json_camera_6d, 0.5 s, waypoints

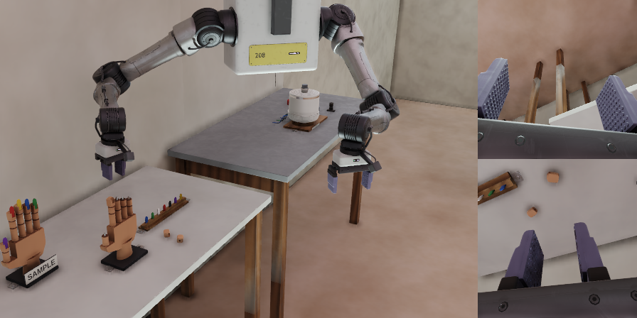R -383 41 1702, -7 90 43, -65 28 -71, 36. L 315 74 1583, 0 93 38, -96 10 -25, 94. Camera 1719, 0 -93 -38
{"right": {"position": [-0.383, 0.041, 1.702], "rotation": [0.756, 0.329, -0.566, -0.650, 0.281, -0.706], "gripper": 0.036}, "left": {"position": [0.315, 0.074, 1.583], "rotation": [0.267, 0.367, -0.891, -0.964, 0.098, -0.248], "gripper": 0.094}}

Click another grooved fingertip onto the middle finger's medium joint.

{"right": {"position": [-0.389, 0.075, 1.731], "rotation": [0.902, 0.431, -0.013, -0.187, 0.363, -0.913], "gripper": 0.036}, "left": {"position": [0.315, 0.074, 1.583], "rotation": [0.268, 0.367, -0.891, -0.963, 0.099, -0.250], "gripper": 0.094}}
